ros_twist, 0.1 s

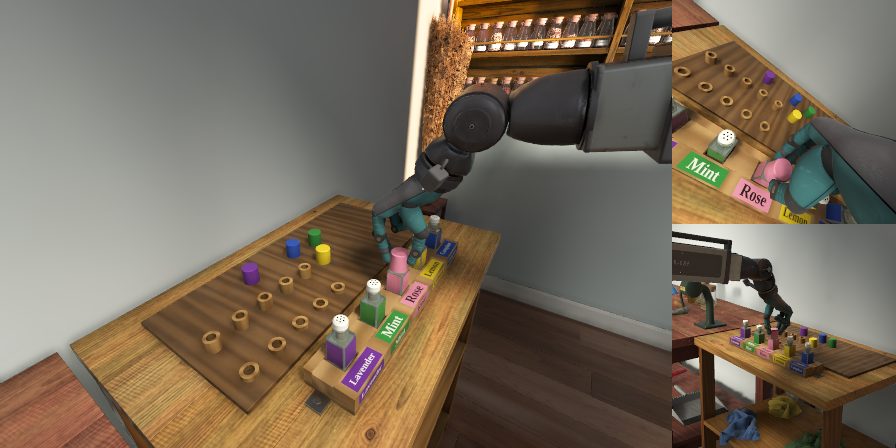R 634 22 94, -16 3 -99, 97 -16 -16, 23, tips 14 27 122, 24 65 123, 7 65 122, -8 28 67, -17 30 58. Camera 498 428 367, 47 -75 -46, -85 -52 -2

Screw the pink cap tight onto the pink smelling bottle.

twist: {linear: {x: -0.002, y: -0.001, z: -0.004}, angular: {x: 0.02, y: 0.05, z: -2.17}}
gripper: {position: 0.008}
thumb: {thumb_x: 0.000, thumb_y: 0.000, thumb_z: 0.000}
index: {index_x: 0.000, index_y: 0.000, index_z: 0.000}
middle: {middle_x: 0.000, middle_y: 0.000, middle_z: 0.000}
ring: {ring_x: 0.000, ring_y: 0.000, ring_z: 0.000}
little: {little_x: 0.000, little_y: 0.000, little_z: 0.000}
